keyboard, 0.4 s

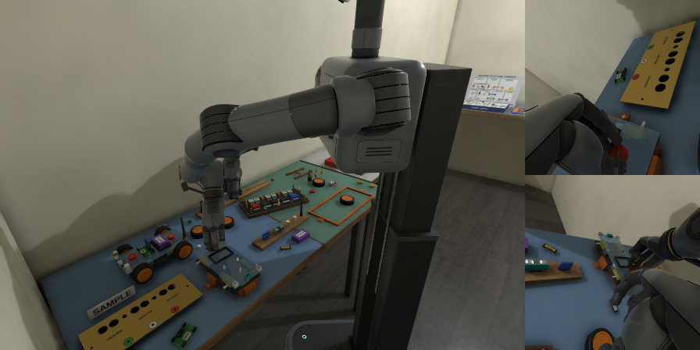R -117 511 930, 0 100 -1, -10 -1 -99, 31, tips 17 14 109, 27 79 110, 6 44 75, -13 40 67. L -174 555 707, -1 100 0, -15 -1 99, 15, tips 16 -31 124, 25 -63 125, 6 -63 125, -13 -40 67. Base. Camera 632, -1 42 91, 100 4 0

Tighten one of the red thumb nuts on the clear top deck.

L> a1 r12 s1 q49 x3 thumb 1 1 0 index 0 -2 0
